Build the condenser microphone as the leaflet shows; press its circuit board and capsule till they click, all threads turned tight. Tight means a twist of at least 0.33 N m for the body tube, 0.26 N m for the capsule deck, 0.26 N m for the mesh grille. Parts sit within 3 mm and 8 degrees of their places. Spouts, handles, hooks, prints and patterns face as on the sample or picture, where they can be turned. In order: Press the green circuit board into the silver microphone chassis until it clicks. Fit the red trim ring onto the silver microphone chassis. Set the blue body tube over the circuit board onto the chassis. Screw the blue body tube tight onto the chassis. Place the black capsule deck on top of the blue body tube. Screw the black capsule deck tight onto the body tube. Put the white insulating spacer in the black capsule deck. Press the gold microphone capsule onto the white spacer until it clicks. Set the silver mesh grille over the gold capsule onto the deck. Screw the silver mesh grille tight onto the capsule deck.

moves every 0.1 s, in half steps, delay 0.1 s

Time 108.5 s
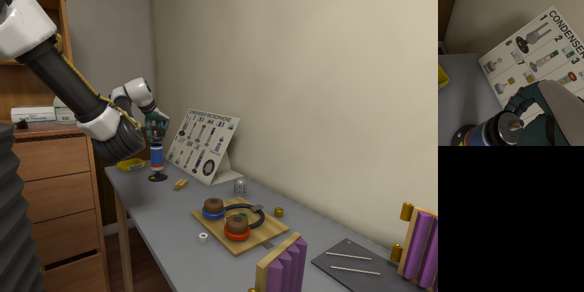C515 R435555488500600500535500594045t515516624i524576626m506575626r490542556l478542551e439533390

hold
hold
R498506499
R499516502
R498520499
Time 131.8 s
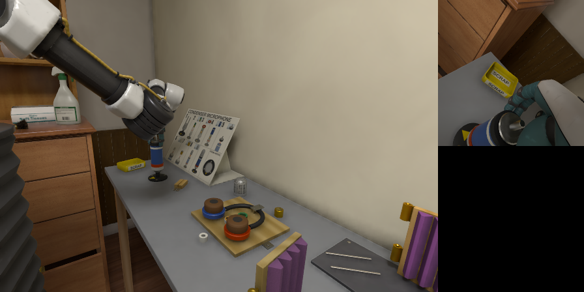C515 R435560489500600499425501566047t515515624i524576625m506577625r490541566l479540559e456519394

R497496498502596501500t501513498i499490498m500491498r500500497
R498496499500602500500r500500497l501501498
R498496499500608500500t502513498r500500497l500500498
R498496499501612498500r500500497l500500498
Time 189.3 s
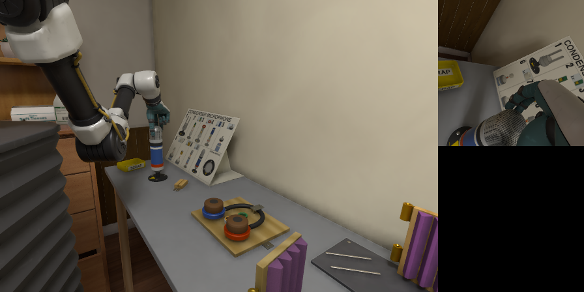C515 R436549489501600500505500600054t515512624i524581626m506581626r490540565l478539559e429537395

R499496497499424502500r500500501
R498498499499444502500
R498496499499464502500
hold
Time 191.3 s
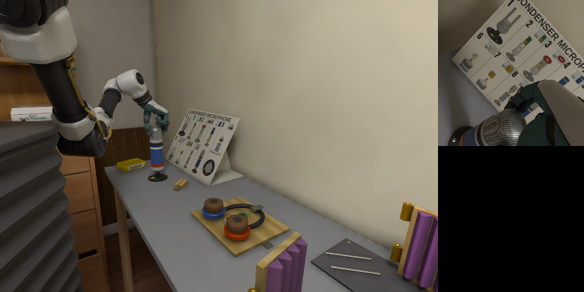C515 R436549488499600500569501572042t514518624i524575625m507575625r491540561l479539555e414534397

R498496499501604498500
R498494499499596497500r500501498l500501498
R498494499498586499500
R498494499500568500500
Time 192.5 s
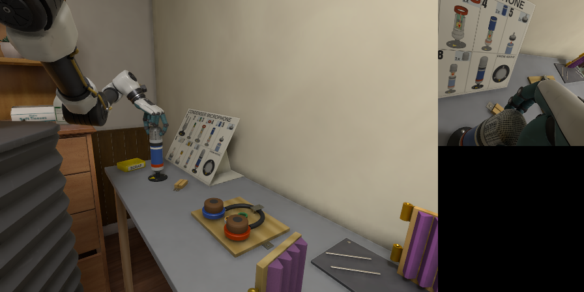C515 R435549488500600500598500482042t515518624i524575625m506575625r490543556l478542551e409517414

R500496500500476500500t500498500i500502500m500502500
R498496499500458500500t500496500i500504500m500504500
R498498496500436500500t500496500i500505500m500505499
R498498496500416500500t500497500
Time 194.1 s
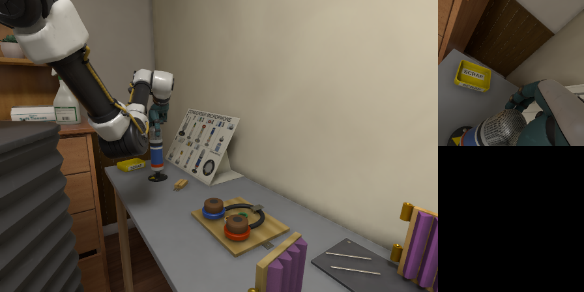C515 R435549489500600501450500586053t515513624i524581625m506581625r490540565l479539559e440534397

R499496497499474502500
hold
hold
hold
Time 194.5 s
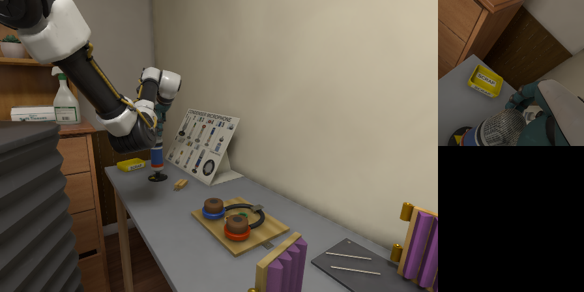C515 R436549489500600500436500577053t515513624i524581625m506581625r490540566l479539559e445531399

R497498498500504500500t500505500i500495500m500496500
R497498498498510499500
R497498498498526499500t500505500i500495500m500496500
R498496499501542498500t500504500i499500500m500496501
R499496497501564498500t500499500i500501500m500496501
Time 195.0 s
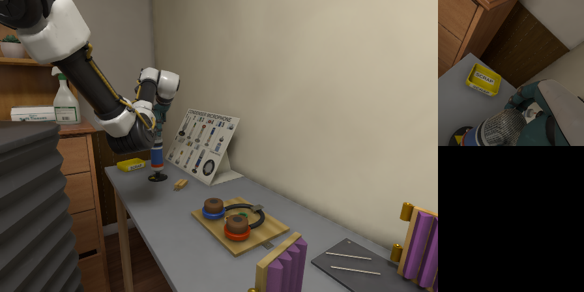C515 R435549489500600499440500580046t515516625i524577625m506578625r490540566l479539559e443532398

R498496496501582498500t501501500i500499500m499500500
R497496498500596500500t501507499i500495500m500498499r500500499l500500499
R497498498500602500500t501514498i499492499m500495498r500500497l501500497
R497498498501606498500t501517497i499492499m500493498
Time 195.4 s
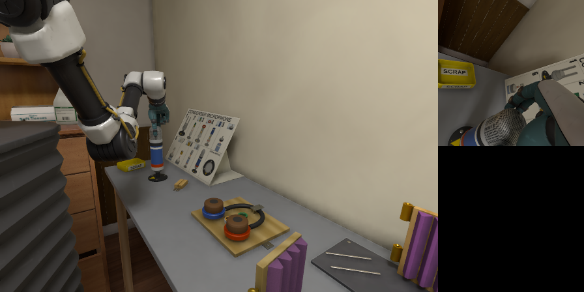C515 R436549489500600500492500600045t515517625i524577626m506577625r490540566l479539559e431536395

R498496499499608497500r500500497
R498496499499608497500t502517497i499491498m500492498r500500497l501500498
R498496499499606497500t503516497l500500498
R498496499499606497500r500500497l500500498
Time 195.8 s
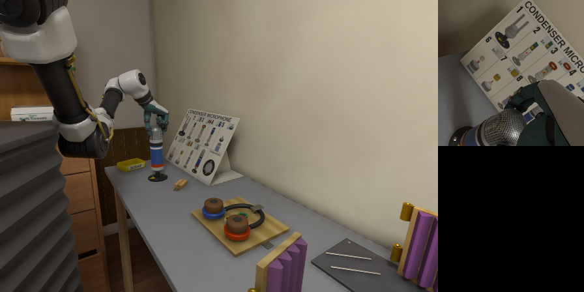C515 R435549488499600500562501579042t514518624i524575625m506575625r490540562l479539556e414534397

R498496499498604499500r500500497l500500498
R498496499501596498500
R498496499501586498500t503517497i499492499r499501498l500501498
R499496497500570500500
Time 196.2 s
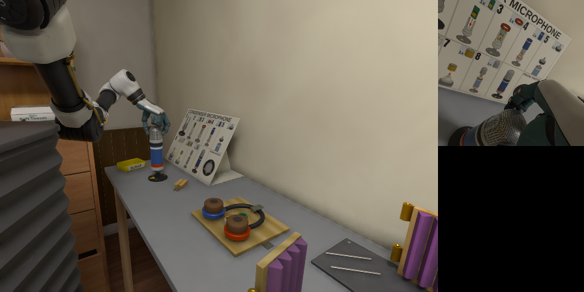C515 R435549488499600500596501527042t514518624i524575625m506575625r491540559l479539554e408525407

R501494498498550499500
R501494498498526499500r500501498l500501499
hold
hold
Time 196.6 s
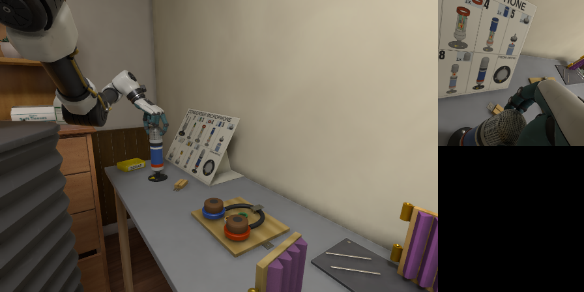C515 R435549489501600500598499482042t514518624i524575625m506575625r490541557l479541552e408517414

R501496498500496500500t503513498i499494499m500495499r500501500
R500496500500490500500t501504500i500498500m500498500r500500501
R498496499500472500500t500499500i500501500m500501500
R498496499500454500500t499497500i500503500m500503500
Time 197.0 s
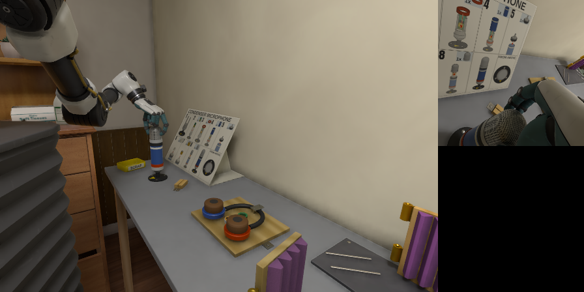C515 R435549488500600500599500484043t514517624i524575625m506575625r490542557l478541551e409518414

R499498497500428500500t500496500i500505500m500505500
R499498497500408500500
R498498496500392500500
R498496496500386500500r500500502l500499503
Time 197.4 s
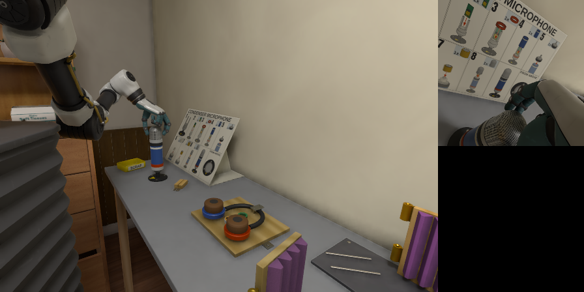C515 R436549489500600500595500530052t514513625i524580625m506580625r490541557l478541552e409527405

R499498497500384500500t501500500r500500504
R498498499500384500500r500499503
R498496499500392500500r500497504l501498503
R497496498500404500500r500498504l501498503
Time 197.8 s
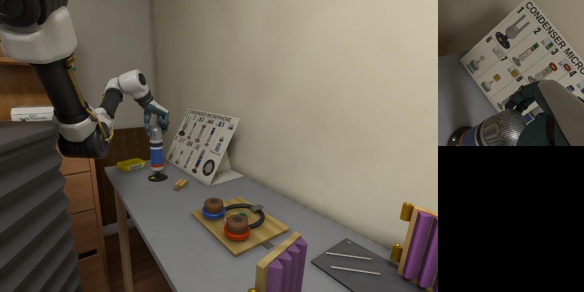C515 R436549489500600499544500590053t515513625i524580625m506580625r490541560l478540554e417536396

R497498498500426500500r500499503
R497498498499446502500l500500502
R498496496499470502500r500501501
Rr500501501
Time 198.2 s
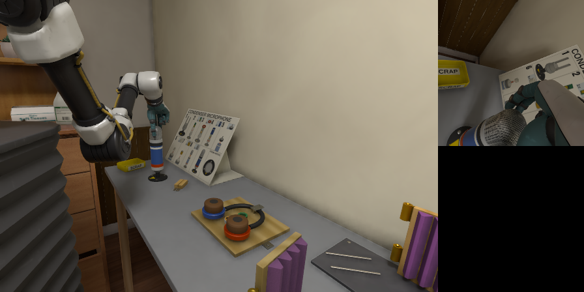C515 R436549489501600500491500600053t515513625i524580625m506580625r490539564l479538557e430537395

Rr500501501l500500501
Rr500501501
Rl500501501
R498498499500502500500t500505500i499495500m500495500r500500501
R498498499500506500500
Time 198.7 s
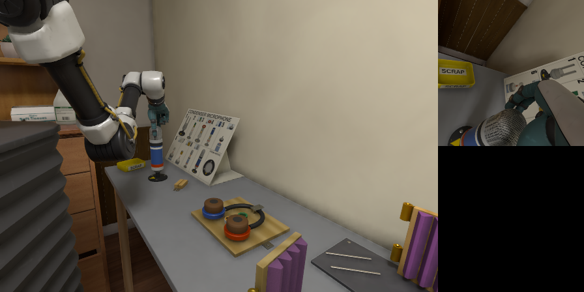C515 R435549488500600500486500599053t515513625i524580625m506580625r490540565l478539559e432536395

R498496499500518500500t500505500i500495500m500495500
R497496498500536500500t500505500i501500500m500495500
R497496498500560500500t501503500i500499500m500499500
R497496498500582500500t502509499i499496500m500496499r500500498l501500499
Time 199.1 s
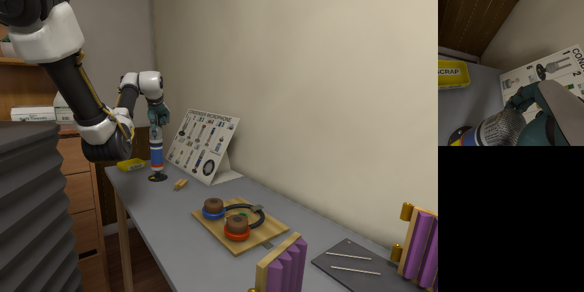C515 R436549489500600500498500600045t514516625i524576626m506576626r490540566l478539559e429537395

R497496498501600498500t502514498i499492499m500494498r500500497l501500497
R497496498501612498500t503516497i499492499m500492498
R497496498501618498500t503518497i499491499m500491498r500500497l501500497
R497496501499618497500t503517497i499491498r500500497l500500498
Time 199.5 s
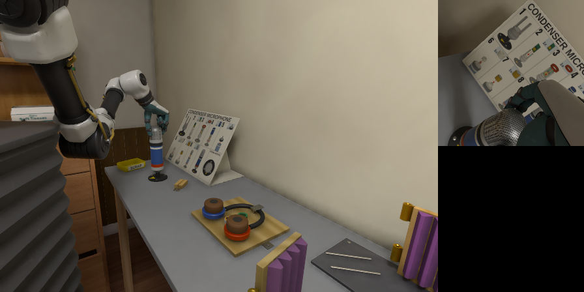C515 R436549488499600500559501580043t514518624i524575626m506575625r490540563l479539557e414535397

R497496501499614497500l500500498
R497496501501606498500r500500497l500500498
R498496499501588498500
R500494500500568500500t504517497r500501497l500501498
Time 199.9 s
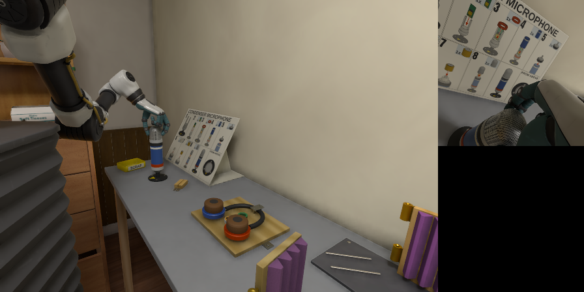C515 R435549488500600500599500515042t513518624i524575625m506575625r491540560l479539555e408525408

R500494500500542500500
R500494500500520500500
Rt505517497r499501498l500501498
hold
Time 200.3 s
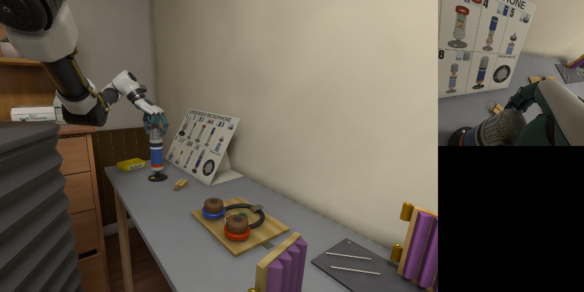C515 R435549488500600500598500482042t513518624i524575625m506575625r491541558l479540553e408517414

hold
R500496500500496500500t502509499i499496500m500496499
R500496500500490500500t499500500i500499500m500501500r501500501l500499501
R500496500500476500500t499498500i500502500m500502500
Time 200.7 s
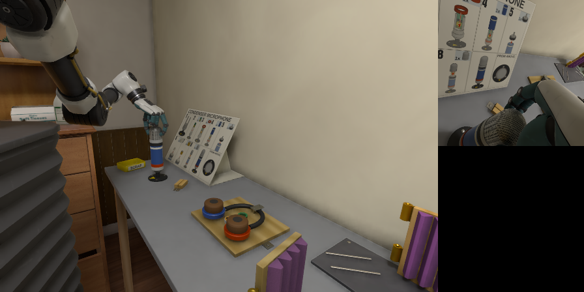C515 R435549488500600500598500482042t514518625i524575625m506575625r490541556l478541551e409517414

R500496500500460500500t500496500i500504500m500504500
R499498497500440500500t500496500i500505500m500506500r500499502l501500502
R498496496500422500500t501497500m500504500
R498496496500410500500r499499506l501499505
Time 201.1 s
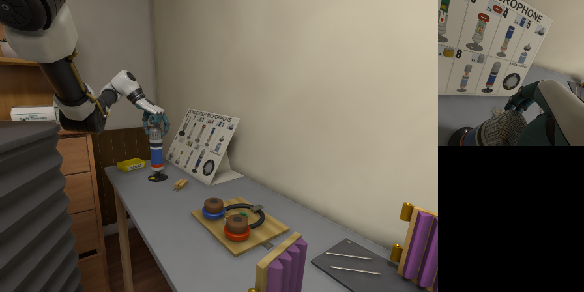C515 R435549489500600499600500508051t514514625i524579626m506579626r491541557l478540552e408523409

R499496497502404501500t501500500r499500504l500499503
R499498497502402501500r500500503
R499498497501400498500r500500502l500500502
R498496499501402498500r500500502l501499502
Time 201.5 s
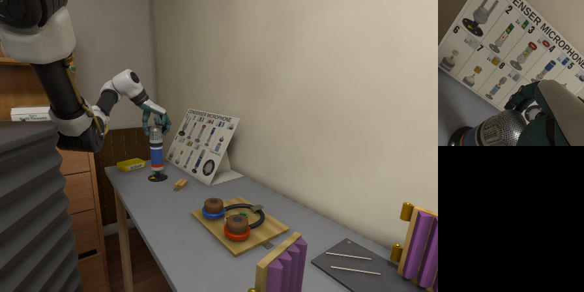C515 R436549489499600500574501568054t515512625i524581626m506581626r490540562l479539556e412533399

R498496499500402500500r500500502l500500502
R497496498500410500500r500500502l500500502
R498496496500418500500
R498496496500436500500
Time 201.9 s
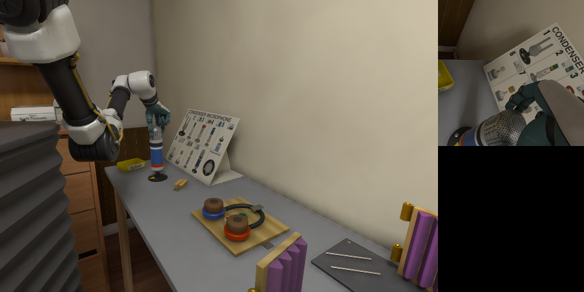C515 R436549489500600500515500599054t515513625i524581626m506581626r490540565l479539559e424537395

R499496497499454502500
R498498499499476502500
hold
hold
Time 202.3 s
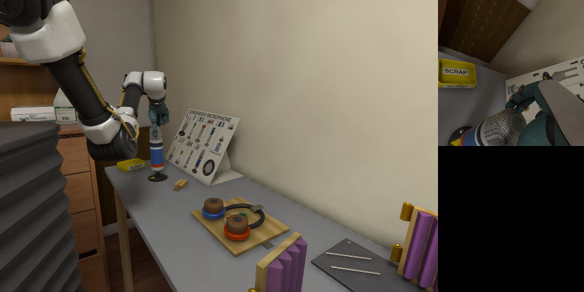C515 R436549489500600500481500598054t515513625i524581626m506581626r490540566l479539560e434536395

R498496496500500500500
hold
R498496499500502500500t500505500i500495500m500495500
R498496499500506500500
R497496498500516500500i500495500m500495500
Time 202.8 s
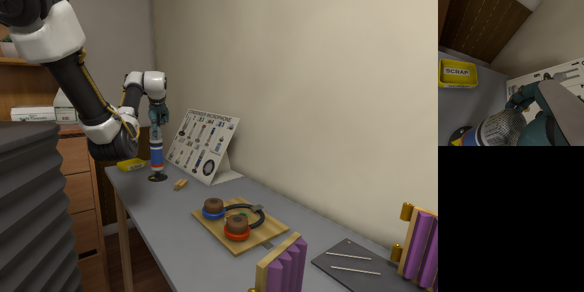C515 R436549488500600500480500598052t515513625i524580626m506580626r490540566l479539560e434536395

R497498498500530500500t500499500i500495500m500495500
R497498498500550500500t501502500i500499500m500498500
R498498496500570500500t501509499i499497500m500496499r500500499l500500499
R498496496499584497500t502516497i499495499m500495498r500500497l501500497
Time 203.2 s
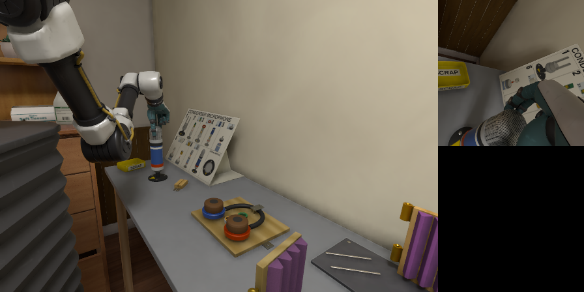C515 R435549489499600500501500600045t514515625i524575626m506575626r490540566l479539560e428537395

R499496497499594497500t502516497i499492499m500493498
R498496499501598498500t501517497i499490498m500491497r500500497l501501497
R498496499501598498500t501516497r500500497l501500497
R498496499501600498500i499490498m500491498l500500498
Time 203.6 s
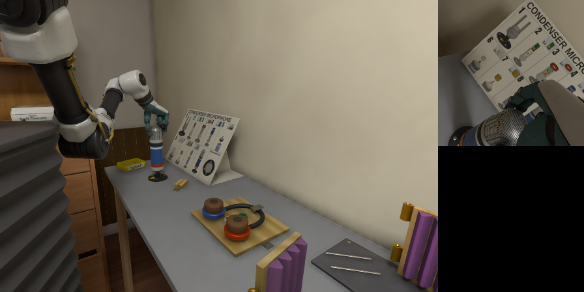C515 R435549488499600500559501581042t515518624i524576626m506575625r490540563l479539557e414535397

R498494499498600499500r500500497l500500498
R498494499500596500500
R498494499501588498500r500501497l500501498
R499494497501574498500
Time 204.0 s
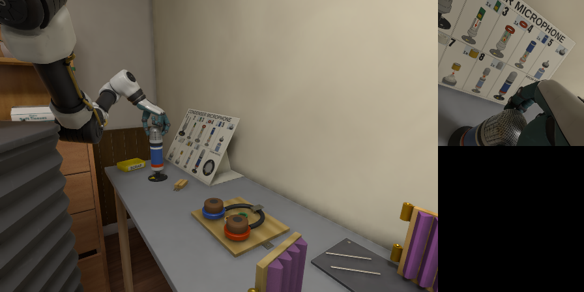C515 R435549489499600500597501524042t514518624i524575625m506575625r491540559l479540554e408526406

R499494497500556500500
R499494497500534500500t503517497r499501499l500501499
R499494497500516500500
hold
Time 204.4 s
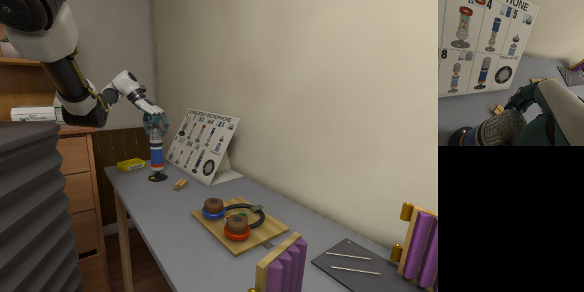C515 R435549489500600500599500485042t514518624i524575625m506574626r491541557l479540552e409518414

Rr500501499l500501499
hold
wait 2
R498494499501496498500t501509499i499496500m500496499
R498496499501490498500t501500500i500500501m500499500
